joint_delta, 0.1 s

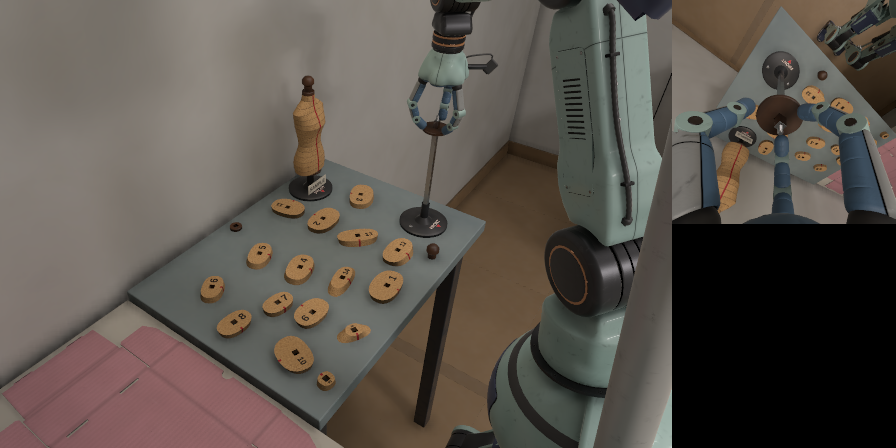R joints 46 12 98 8 65 -142, 322 -320 1078, 0 3 -100, -5 100 3, 48, tips 0 -43 146, 24 12 146, -24 11 146. Torso joints 261. Base. Camera 37 634 1576, 37 -70 -61, -88 -48 1

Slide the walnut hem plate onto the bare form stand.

R501501498500500499486t500499499i490496496m511496496 B500500500
